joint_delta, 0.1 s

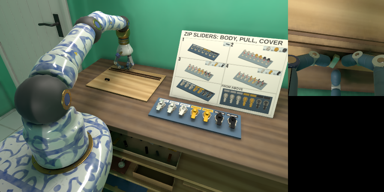R joints -21 74 -31 35 30 75 -62, 701 139 16, 2 -1 -100, 42 91 0, 23, tips 0 -20 133, 17 10 133, -17 10 133. Torso joints 515. Base. Camera -166 -344 496, 76 33 -57, 39 -92 -2

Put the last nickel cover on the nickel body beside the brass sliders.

R500500500500500500500490t500506500i495497500m505497500
